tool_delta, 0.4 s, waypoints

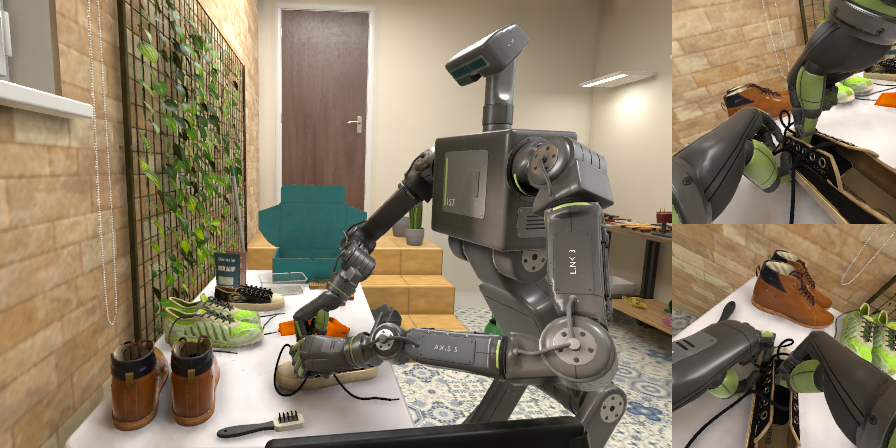R -48 402 859, 1 96 -27, -100 0 -4, 0, tips 16 39 126, 17 51 125, 6 45 63, -10 43 56, -22 41 51. L -53 424 826, -36 81 47, 91 41 -1, 7, tips 17 -31 106, 18 -63 108, 6 -43 74, -10 -40 66, -22 -39 60. Base. Camera 467, 0 13 99, 100 -2 0

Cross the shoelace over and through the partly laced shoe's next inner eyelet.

R500501480500500500500t500514496i502489495m500500500r500500500l501499501 L500500500500500500501t500500500i500500500m500500500r500500500l500500500 B500500500
